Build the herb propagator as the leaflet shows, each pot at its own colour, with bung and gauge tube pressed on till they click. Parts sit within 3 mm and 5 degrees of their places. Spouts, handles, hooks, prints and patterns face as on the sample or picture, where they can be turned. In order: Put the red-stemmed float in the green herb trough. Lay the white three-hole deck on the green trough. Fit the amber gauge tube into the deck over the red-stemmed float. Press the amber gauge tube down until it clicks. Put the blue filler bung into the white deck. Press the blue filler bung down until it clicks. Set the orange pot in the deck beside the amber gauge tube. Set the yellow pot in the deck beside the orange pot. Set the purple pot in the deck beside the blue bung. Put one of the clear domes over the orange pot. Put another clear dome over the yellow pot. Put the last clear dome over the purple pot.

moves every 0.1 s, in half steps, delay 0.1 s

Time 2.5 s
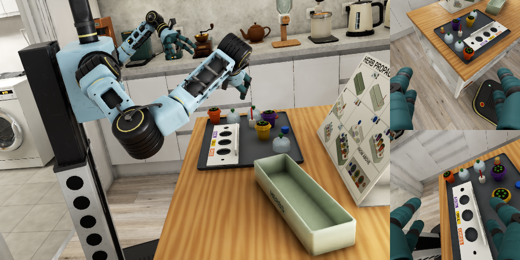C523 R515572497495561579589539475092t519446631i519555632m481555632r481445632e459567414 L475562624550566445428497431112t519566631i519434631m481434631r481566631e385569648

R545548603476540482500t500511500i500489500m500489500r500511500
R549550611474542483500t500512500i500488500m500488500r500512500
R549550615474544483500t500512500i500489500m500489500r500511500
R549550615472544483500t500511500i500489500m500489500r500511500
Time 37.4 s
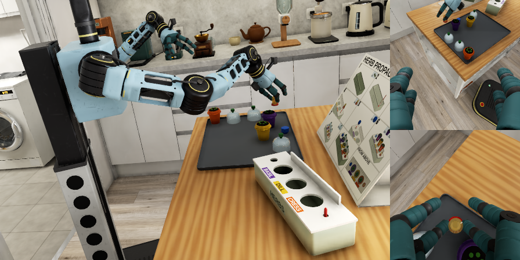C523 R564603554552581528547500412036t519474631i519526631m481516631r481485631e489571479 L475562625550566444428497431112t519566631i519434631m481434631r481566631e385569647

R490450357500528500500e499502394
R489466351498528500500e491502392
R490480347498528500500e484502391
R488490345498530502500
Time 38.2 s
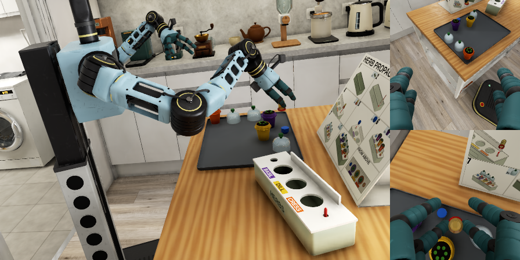C523 R561594509558581511518501402036t519474631i519526631m481516631r481485631e485572446 L475562625550566444428497431112t519566631i519434631m481434631r481566631e385569647

R489498345498528500500e453482407
R489498345498530500500
R489498345500528500500
R490496347500528500500
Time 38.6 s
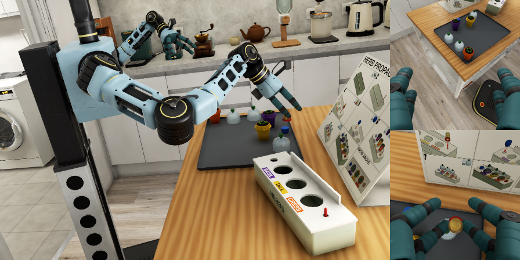C523 R560594485559581502503500400036t519474631i519526631m481516631r481485631e477570432 L475562625550566445428497431112t519566631i519434631m481434631r481566631e385569647

R490494347500528500500
R488494347498528500500
R488494347498528500500
R488496347498528500500e444454444
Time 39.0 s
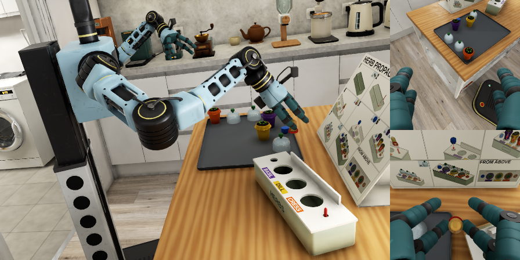C523 R558594461559581493488500401036t519474631i519526631m481516631r481485631e468566420 L475562625550566445428497431112t519566631i519434631m481434631r481566631e385569647

R490496349500530500500e447446449
R490496349500530500500
R490496349500530500500
R488496349500530500500
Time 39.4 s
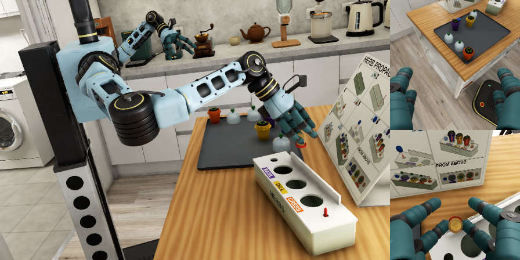C523 R557593437557581485473500404036t519474631i519526631m481516631r481485631e459558411 L475562624550566445428497431112t519566631i519434631m481434631r481566631e385569647

R488496349500528500500
R488496349498528500500
R488498347498526500500
R488502349498526500500
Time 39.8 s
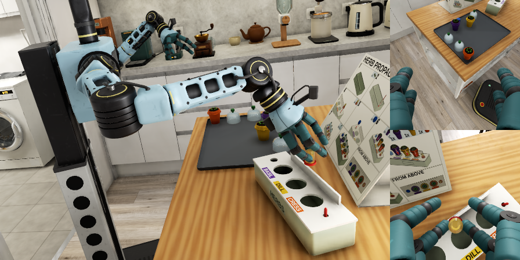C523 R556593416554581477461501408036t519474631i519526631m481516631r481485631e453551407 L475562624550566445428497431112t519566631i519434631m481434631r481566631e385569648

R489510355500526500500
R490518367500524500500
R491524396498518500500
R494528430
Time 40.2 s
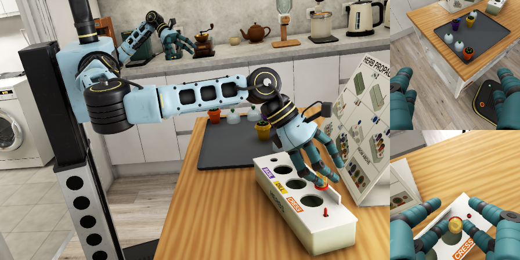C523 R554595393550581470448501414036t519474631i519526631m481516631r481485631e450548405 L475562624550566445428497431112t519566631i519434631m481434631r481566631e385569648

R495522462
hold
R497504495
hold
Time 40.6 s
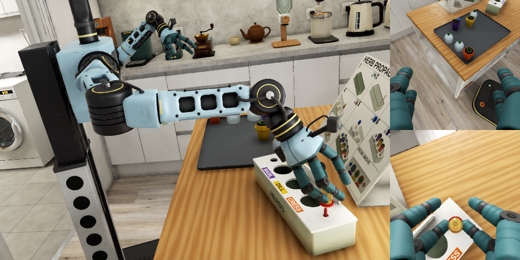C523 R554598384549581467445500417036t519474631i519526631m481516631r481485631e450549406 L475562624550566445428497431112t519566631i519434631m481434631r481566631e385569648

hold
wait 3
R497498505
hold
hold
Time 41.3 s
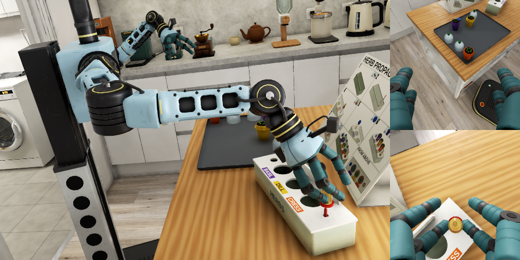C523 R554599384549581467445499417036t519474631i519526631m481516631r481485631e450549406 L475562624550566445428497431112t519566631i519434631m481434631r481566631e385569648

hold
hold
R496510501
R496520501
R496530501
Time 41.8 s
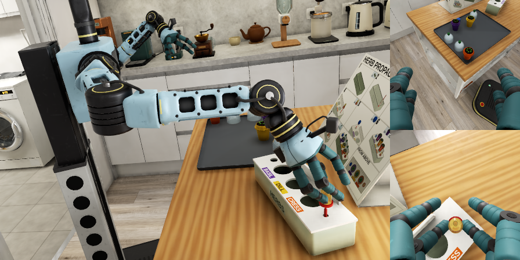C523 R554599385549581467445499417036t519474631i519526631m481516631r481485631e450549406 L475562624550566445428497431112t519566631i519434631m481434631r481566631e385569648

R498534500
R498532500
R498526500
R498516502
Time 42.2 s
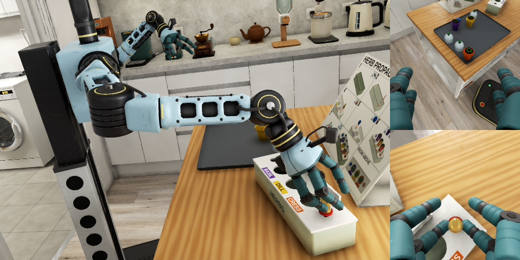C523 R554604385549581467445499417036t519474631i519526631m481516631r481485631e451550406 L475562624550566445428497431112t519566631i519434631m481434631r481566631e385569648

hold
hold
hold
Rm500515500r500485500
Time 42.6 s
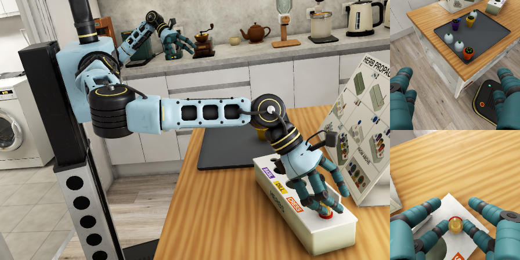C523 R554606385549581467445499417036t519474631i519526631m481516631r481485631e451551406 L475562624550566445428497431112t519566631i519434631m481434631r481566631e385569648

Rm500514499r500486499
Rr500488499
Rm500512499r500488499
Rm500502500r500496500
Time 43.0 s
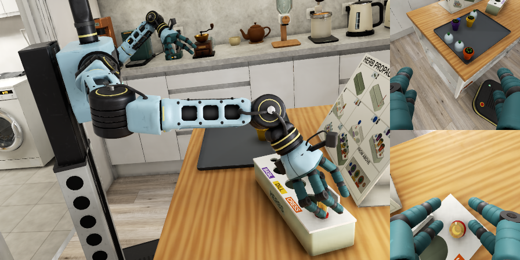C523 R554606385549581467445499417036t519474631i519526631m481527631r481475630e451551406 L475562624550566445428497431112t519566631i519434631m481434631r481566631e385569648

Rm500498501r500500501
hold
Rm500496501
Rm500498500
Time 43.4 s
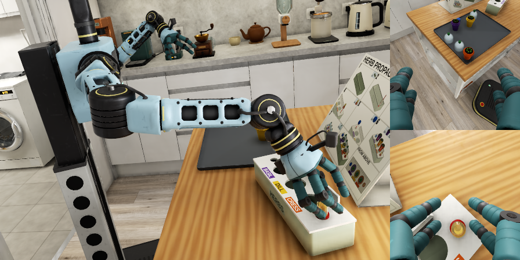C523 R554606385549581467445499417036t519474631i519526631m481529631r481471631e451551406 L475562624550566445428497431112t519566631i519434631m481434631r481566631e385569648

Rr500501500
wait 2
R496484499
R496468499
R496456499
R496454501
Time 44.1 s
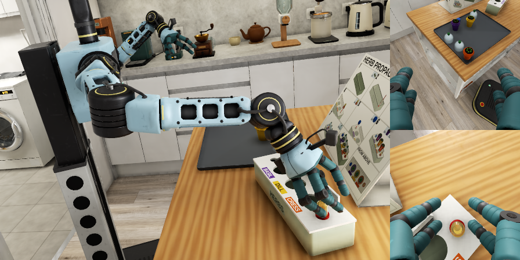C523 R553604385549581467445499417036t519474631i519526631m481527631r481473631e451550406 L475562624550566445428497431112t519566631i519434631m481434631r481566631e385569648

R498464500
hold
hold
hold
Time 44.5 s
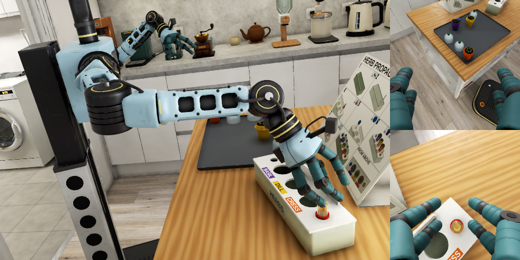C523 R553599385549581467445500417036t519474631i519526631m481527631r481473631e450548405 L475562624550566445428497431112t519566631i519434631m481434631r481566631e385569648

hold
Rm500487501r500514501
Rm500486501
Rm500485500r500514500
Rm500487498r500513498
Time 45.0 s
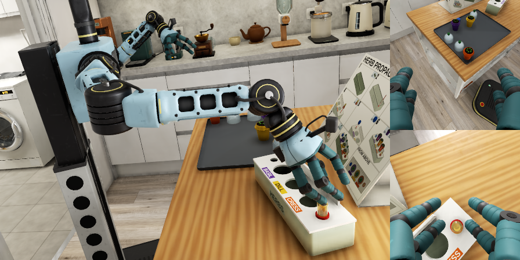C523 R553598385549581467445499417036t519474631i519526631m481519632r481481632e450548405 L475562624550566445428497431112t519566631i519434631m481434631r481566631e385569648

hold
hold
hold
hold
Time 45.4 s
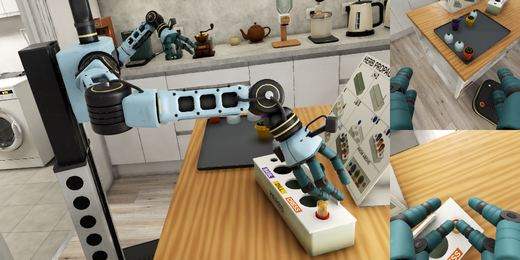C523 R553598385549581467445499417036t519474631i519526631m481508630r481493630e450548405 L475562624550566445428497431112t519566631i519434631m481434631r481566631e385569648

hold
R498502500
R498508498
R498514498
R500516498
R502518498
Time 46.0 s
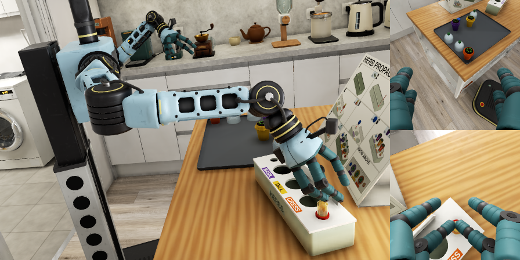C523 R553600384549581467445499417036t519474631i519526631m481508630r481493630e450549406 L475562624550566445428497431112t519566631i519434631m481434631r481566631e385569648

R504518497
R504520499m500499500
R504522499m500499501
R504524499502500500500m500499502
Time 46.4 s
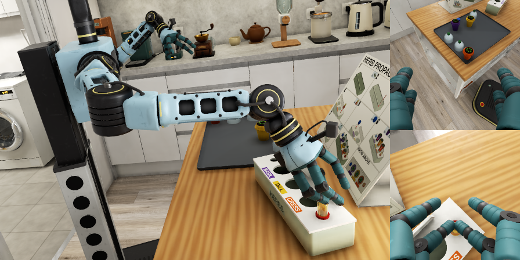C523 R553601384549581467445499417036t519474631i519526631m481506629r481493630e451550406 L475562625551566445428497431112t519566631i519434631m481434631r481566631e385569648

hold
R506524499m500499503
R506524499m500499503
R504516501m500500503
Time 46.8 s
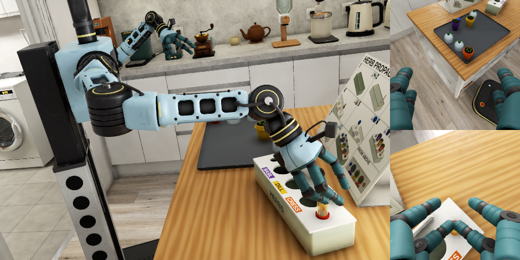C523 R553601384549580467444499417036t519474631i519526631m481505629r481492631e451550406 L474562625551566444428497431112t519566631i519434631m481434631r481566631e385569648

R502506502m500502503
R501496504m500503502
R499488504m500504501
R498486502m500504499
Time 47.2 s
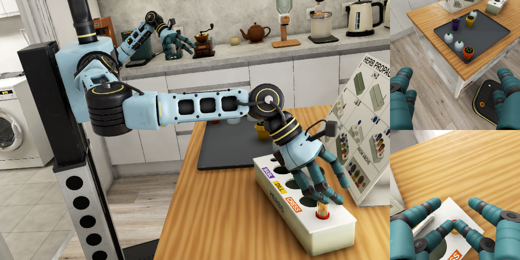C523 R553600384549581467445499417036t519474631i519526631m481506632r481492631e451550406 L475562625551566445428497431112t519566631i519434631m481434631r481566631e385569648

Rm500503498
Rm500499498
Rm500498499
Rm500497500
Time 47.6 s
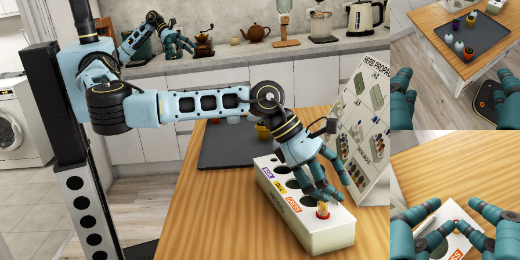C523 R553599385549581467445500417036t519474631i519526631m481509630r481493630e450548405 L475562624551566445428497430112t519566631i519434631m481434631r481566631e385569648

Rm500498500
hold
hold
R496502501
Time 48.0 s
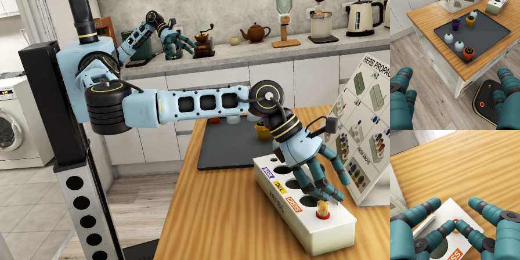C523 R553599384549581467445500417036t519474631i519526631m481508631r481493630e450548405 L475562624550566445428497431112t519566631i519434631m481434631r481566631e385569648

R496506501
R498514498
R502518498
R504520497
